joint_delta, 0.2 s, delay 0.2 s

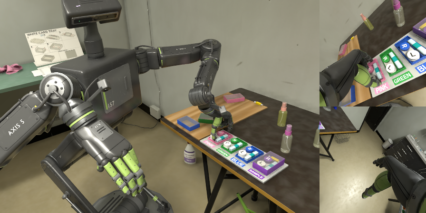R joints 47 75 -12 131 78 -98 43, 381 -328 248, 0 0 -100, 100 0 0, 96, tips 15 -12 123, 21 106 124, 4 106 125, -13 107 122, -28 104 102. L joints 94 41 -111 120 62 -103 145, 421 228 45, 0 0 -100, -43 -90 0, 47, tips 15 -4 125, 15 -89 126, 6 -44 74, -10 -40 65, -21 -39 59. Torso joints 300. Base. Camera 709 -628 620, -51 74 -44, 84 53 -8

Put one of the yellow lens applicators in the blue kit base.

R490504503502499508500500 L537699455594430529412493t500495500i500505500m500500499r500500501l500500500 T502 B500500500
